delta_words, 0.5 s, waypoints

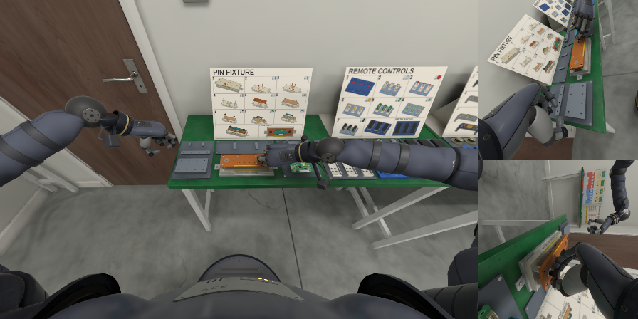R 111 475 379, -20 71 68, -96 0 -29, 16, tips 13 31 124, 24 61 125, 6 64 125, -10 42 56, -22 41 51. L -261 422 368, 1 100 0, -81 1 -58, 11, tips 18 -28 106, 17 -66 108, 7 -43 74, -10 -40 66, -21 -39 59. Base. Head 0 52. Camera 1347, 0 79 62, 100 0 0

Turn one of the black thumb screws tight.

R up 1 away 2 cw 20 close 14t507534484i497485494m499481492r500502499l500500500 L right 1 down 1 away 1 ccw 1 open 1t500500500i500500500m500500500r500500500l500500500 B500500500 E499500
